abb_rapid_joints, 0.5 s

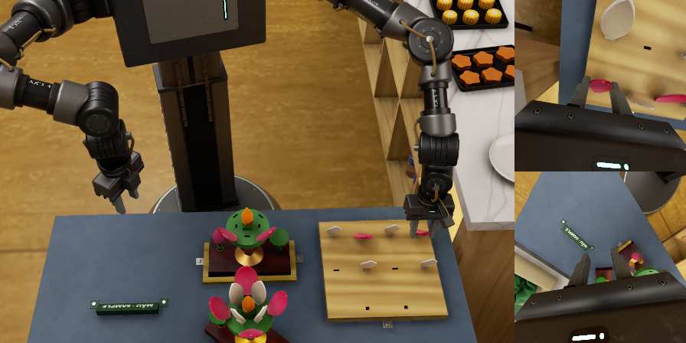R joints 108 33 -117 121 -68 4 129, 452 -232 264, 0 1 -100, -72 69 1, 38. L joints 79 42 -124 63 -42 8 -75, 579 464 44, 11 -3 -99, -24 -97 0, 37. Torso joints 866. Base. Camera 1326 -138 1382, -61 14 -78, 25 97 -2
T_ROB_R: MoveAbsJ [107.7,33.3,-117.1,120.8,-67.5,4.3,128.8], vmax, fine, tool0;
T_ROB_R: g_MoveTo 37.7;
T_ROB_L: MoveAbsJ [78.9,41.9,-123.9,63.3,-42.2,7.9,-75.1], vmax, fine, tool0;
T_ROB_L: g_MoveTo 36.8;
Set_torso [866.2];
Set_base [0.0,0.0,0.0];

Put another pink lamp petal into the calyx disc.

T_ROB_R: MoveAbsJ [107.7,33.3,-117.1,120.7,-67.5,4.3,128.7], vmax, fine, tool0;
T_ROB_L: MoveAbsJ [88.0,44.6,-117.9,78.7,-56.7,1.1,-53.1], vmax, fine, tool0;
T_ROB_L: g_MoveTo 32.1;
Set_base [-0.1,0.0,0.0];
